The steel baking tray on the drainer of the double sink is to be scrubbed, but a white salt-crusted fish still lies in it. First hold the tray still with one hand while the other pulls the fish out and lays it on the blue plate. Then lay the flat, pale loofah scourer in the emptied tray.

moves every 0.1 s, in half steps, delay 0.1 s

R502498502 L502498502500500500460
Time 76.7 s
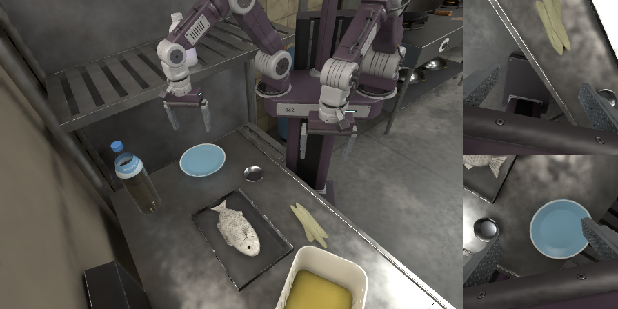C543 R448635431500600500402500521110e497544465 L552643390500600500402500521110e590548434

R507502495500498500500 L500502498498502502460
R512510485500494500500 L495510489496506504460
R521522468500488500500 L486524476491512505460
R532536447500480500500 L476536461487518509460
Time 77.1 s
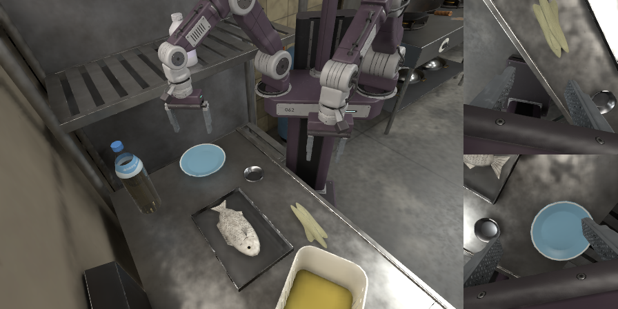C543 R449637429500600500402500518110e497544464 L551644389499600498403499524056e590548434

R540546430500476500500 L467546448485524512476
R542552422498472500500 L464552442482526514500
R545554418498472500500 L462556440480528514500
R547554418498472500500 L460554440478528514500
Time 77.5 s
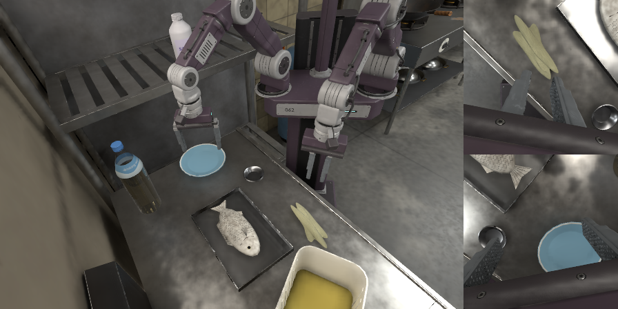C543 R457647414500600501400500500110e496548456 L543655378490599488409495541028e586553429

R547554418498470500500 L460554440478528516500
R547554420498470500500 L460554442478530516500
R547554418498470500500 L460552442478530516500
R547556418498472500500 L460552442478528516500
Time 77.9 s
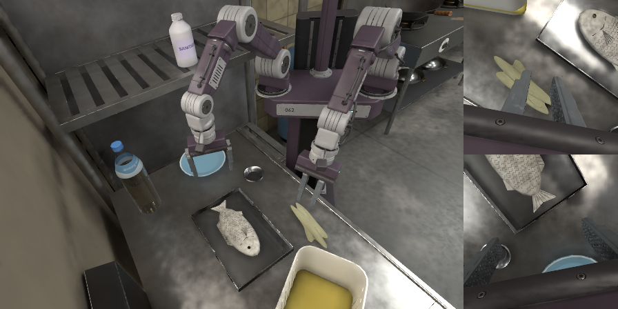C543 R466659397500600501402500479110e496556443 L534667366476595478420494560028e582562421

R545556418498472500500 L460552442478528516500
R545554418498470500500 L460552442478528514500
R545552420496472500500 L462550444478528514500
R542550426496474500500 L465546446480526514500
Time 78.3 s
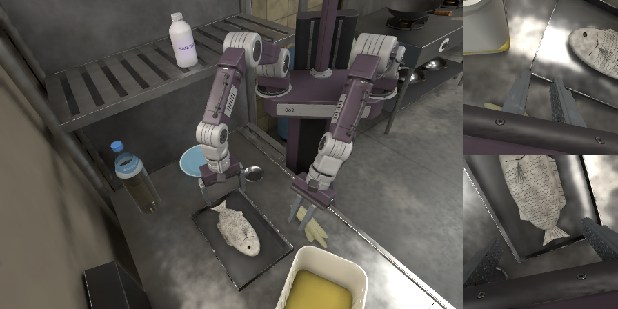C543 R475671379500600501409501459110e498569430 L526679353462588472435496576028e580574413

R534538441498478500500 L472534457485520512500
R524524460498486502500 L481522472489514509500
R512512479498492502500 L487508487491508505500
L494500495
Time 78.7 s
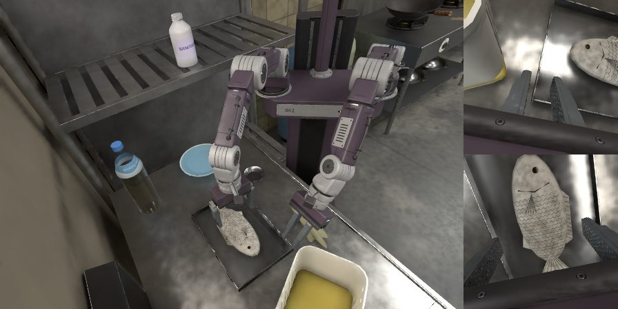C543 R481679368500600501415500447110e501582422 L520686345452583470446499584028e579587407

R502498502
hold
hold
hold
hold
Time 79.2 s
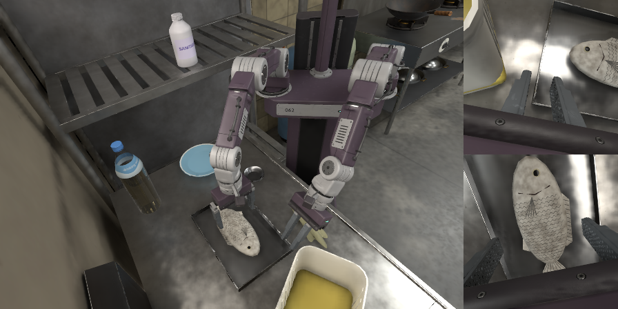C543 R481679368500600500416500446110e502583421 L520686345452582469446500584028e579588407

L504496504
R504496504
hold
hold
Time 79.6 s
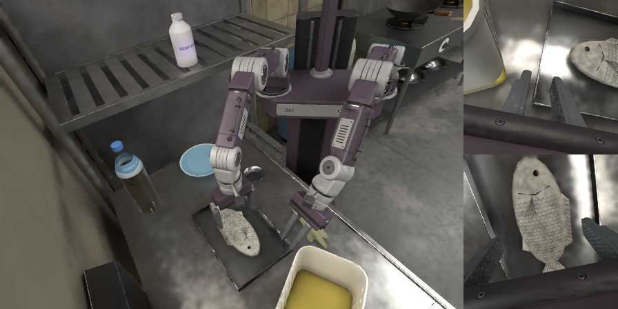C543 R481679368500600500416500446110e502583422 L520686345452582469446500584028e579588407

hold
L502508500
L498520500
L492540495
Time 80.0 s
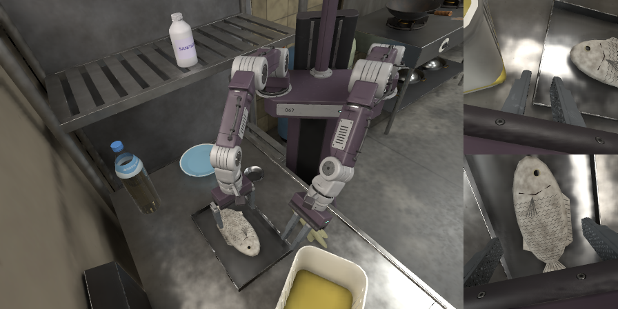C543 R481679368500600500416500446110e502583422 L520687345452582469446500584028e579588407

L489554493
L487556493
L489546493500500502500
L492534495
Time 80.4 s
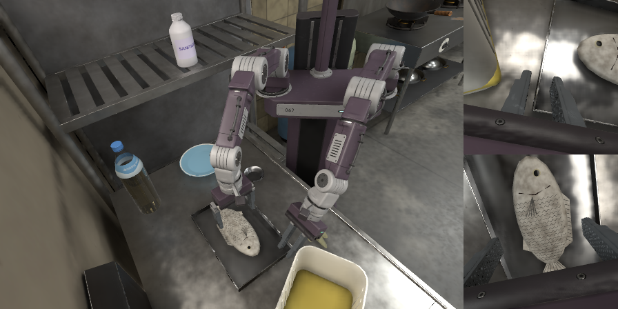C543 R481679368500600500416500446110e502583422 L517697344452582469446500584028e577600406

L496522498
L498510500
hold
hold
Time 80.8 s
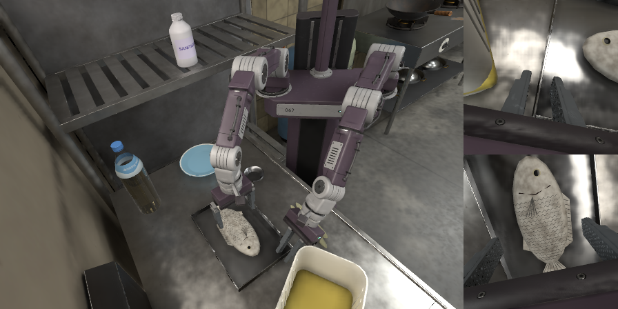C543 R481679368500600500416500446110e502583422 L516702343451582469446500584028e577607405

hold
R502508500 L504498502500500500472
R502520500
R500540500
R500558498498502498500 L502498502
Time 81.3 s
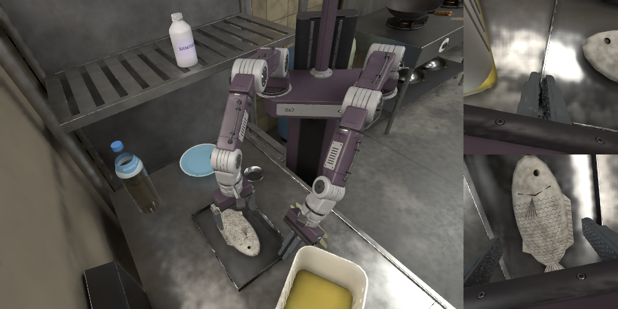C543 R481682368500600500416500446110e502584421 L516703343451582469446500584002e577607405

R500572500
R502576500
R502566502
R502550502
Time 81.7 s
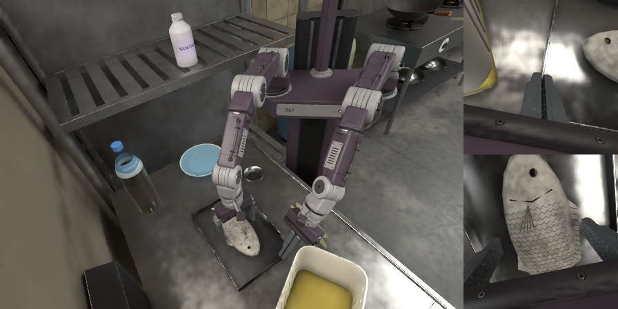C543 R481698367501600500415501447110e500595419 L516703342451582469446500584002e577607405

R502534502
R502522500
R502512502
R502502502
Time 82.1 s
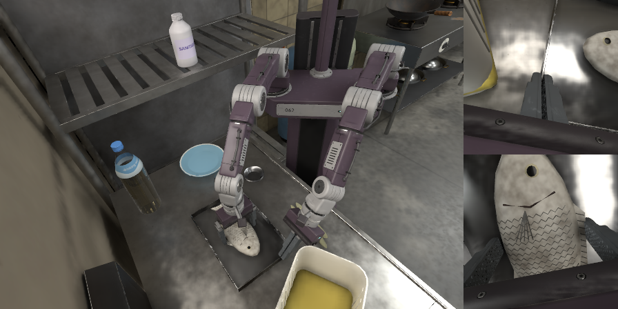C543 R481705367501600500415501447110e500602418 L516703342452582469446500584002e577607405

hold
hold
hold
R502498502500500502471
hold
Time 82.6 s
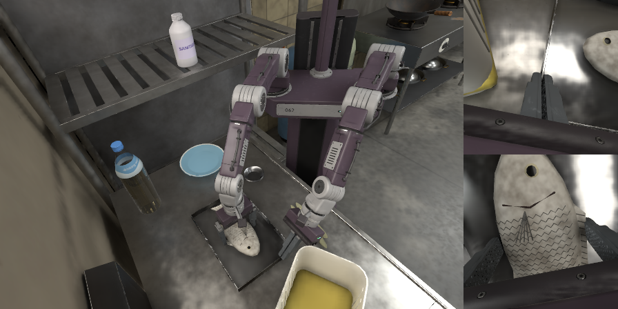C543 R481705367501600500415500447110e500603418 L516703342451582469446500584002e577607405

hold
hold
hold
hold
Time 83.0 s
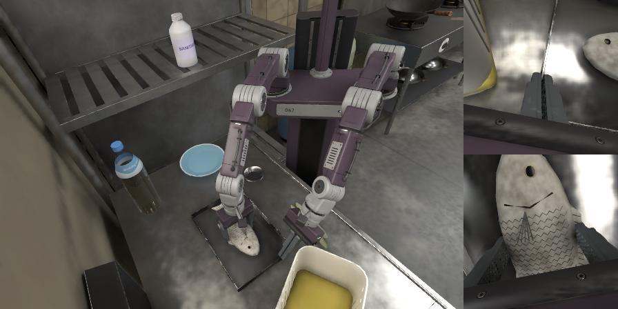C543 R481705367500600500415500447085e500603418 L516703342451582469446500584002e577607405

hold
R502484502
R502468504
R497442514
R491424529500504500500
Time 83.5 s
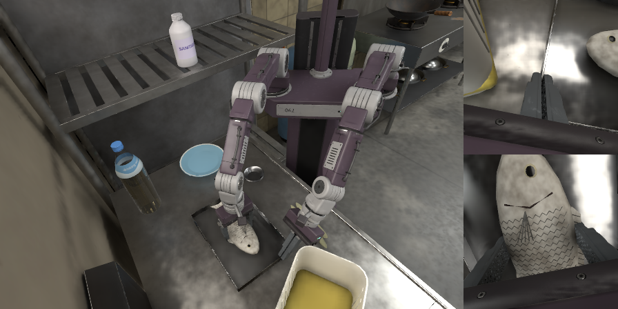C543 R481702368500600500415500447085e500600418 L516703342451582469446500584002e577607405

R478434558500514500500
R469460583502524500500
R462482599502528500500
R459490602502528500500
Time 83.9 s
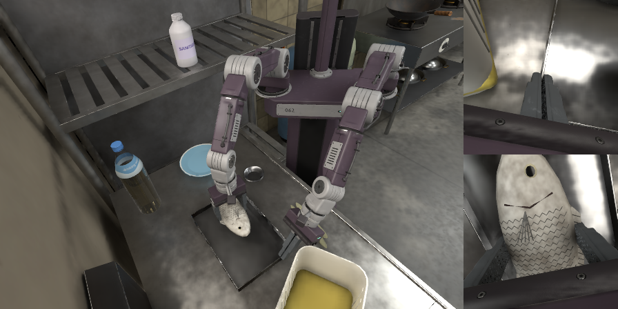C543 R476692378500600499411500455085e497582424 L516703342451582469446500584002e577607405

R461494603502528500500
R461494603502526500500
R461496603502526500500
R461496603502526500500
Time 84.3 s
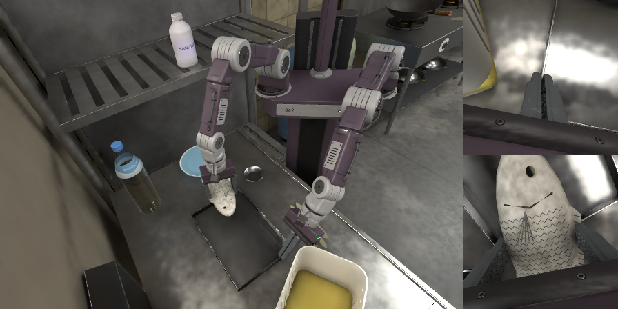C543 R467691402500600499403500476085e490573433 L516703343452582469446500584002e577607405

R461496601502526500500
R459494600502526500500
R459494600502528500500
R459496602502528500500
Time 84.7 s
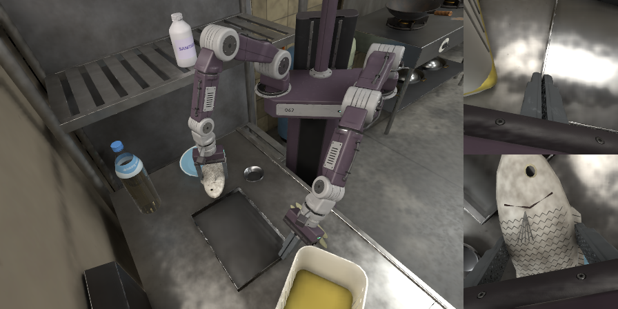C543 R458691423501600499400501495085e482568443 L516703343452582469446500584002e577607405

R461496603502526500500
R461496603502526502500
R459496600502528502500
R462500599502526500500
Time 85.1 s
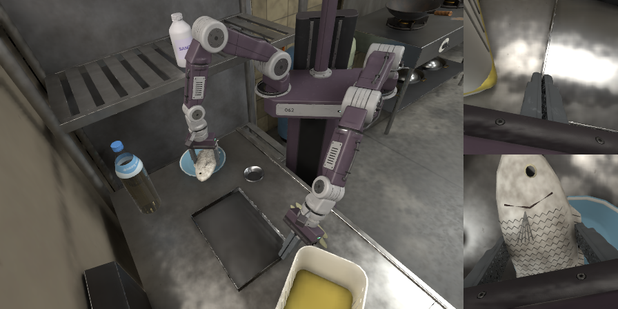C543 R450691444500600499401500515085e475565456 L516703343452582469446500584002e577607405

R467514585500522500500
R475528566500518500500
R484532537502510502500
R494528515
